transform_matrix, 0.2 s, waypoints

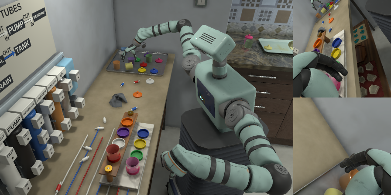R 378 -655 965, 0 1 -100, 99 -14 0, 75, tips 12 -4 105, 20 83 106, 5 84 106. L 432 333 1003, 0 0 -100, -4 100 0, 43, tips 13 -11 104, 20 -67 105, 5 -67 105. Base. Camera 647 835 1727, -21 -78 -59, -97 26 0
right matrix: 0.138 0.990 0.003 0.378 0.990 -0.138 0.010 -0.655 0.010 0.002 -1.000 0.965; gripper: 0.075; thumb: 0.012 -0.004 0.105; index: 0.020 0.083 0.106; middle: 0.005 0.084 0.106
left matrix: -0.999 -0.044 0.003 0.432 -0.044 0.999 -0.003 0.333 -0.003 -0.003 -1.000 1.003; gripper: 0.043; thumb: 0.013 -0.011 0.104; index: 0.020 -0.067 0.105; middle: 0.005 -0.067 0.105
base: 0.000 0.000 0.000

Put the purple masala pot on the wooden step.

right matrix: 0.189 0.982 0.000 0.353 0.982 -0.189 0.002 -0.745 0.002 -0.001 -1.000 0.951; thumb: 0.013 -0.004 0.105; index: 0.020 0.082 0.106
left matrix: -0.999 -0.053 0.000 0.432 -0.053 0.999 -0.002 0.334 0.000 -0.002 -1.000 1.003; gripper: 0.045; thumb: 0.013 -0.011 0.105; index: 0.021 -0.069 0.105; middle: 0.004 -0.067 0.105
